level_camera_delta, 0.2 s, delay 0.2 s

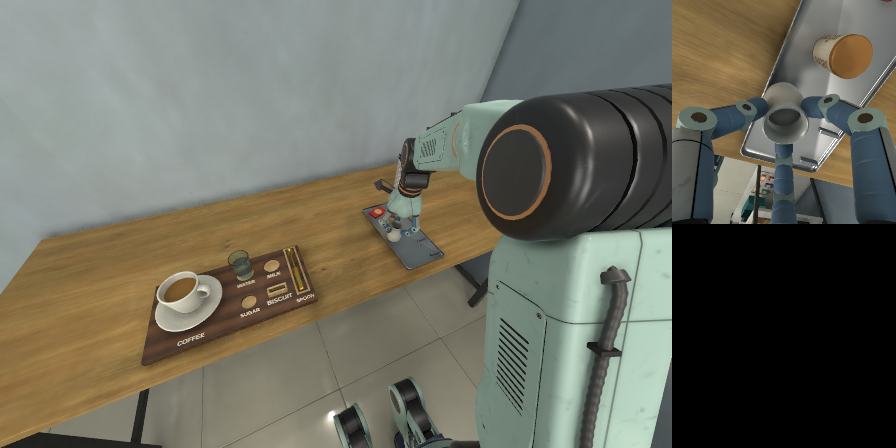R 186 475 496, -1 99 12, 96 -3 29, 33, tips 0 -25 146, 22 13 146, -21 12 145. Base. Head -22 43. Camera 550, 0 68 73, 100 0 0

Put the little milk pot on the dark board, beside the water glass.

R414477495500481500485t500505499i494496498m505498499
